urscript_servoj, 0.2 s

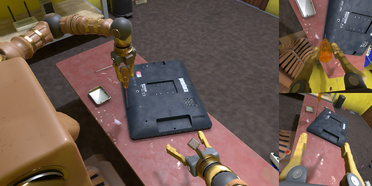R joints 130 42 8 115 58 -36 19, 434 -180 220, 26 84 -47, 96 -25 9, 100. L joints 81 41 106 108 86 101 153, 443 177 246, 0 0 -100, 100 -4 0, 31. Torso joints 70. Camera 111 -383 846, 39 55 -74, 81 -59 -1
servoj([2.2641, 0.7313, 0.1365, 2.0108, 1.0072, -0.6203, 0.3338]) # right
rq_move(0) # right
servoj([1.4162, 0.7217, 1.8456, 1.8824, 1.4952, 1.7620, 2.6709]) # left
rq_move(175) # left
set_torso([0.070])

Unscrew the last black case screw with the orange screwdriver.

servoj([2.2617, 0.7308, 0.1379, 2.0092, 1.0079, -0.6201, 0.3338]) # right
servoj([1.4056, 0.7201, 1.8464, 1.8817, 1.4862, 1.7594, 2.9228]) # left
rq_move(199) # left
